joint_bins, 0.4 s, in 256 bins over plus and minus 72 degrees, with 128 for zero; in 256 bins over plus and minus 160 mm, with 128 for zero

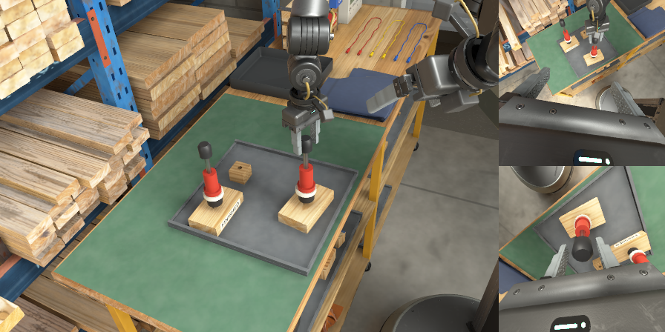R joints 110 25 -128 113 -56 6 -132, 481 -210 247, -1 0 -100, 81 59 -1, 50. L joints 134 45 -88 144 -53 11 -51, 383 104 560, 36 -58 -73, -93 -28 -24, 110. Torso joints 891. Camera 648 690 982, -2 -75 -66, -99 10 -9

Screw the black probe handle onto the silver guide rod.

128 128 128 128 128 128 128 44 128 128 128 128 128 128 128 255 128
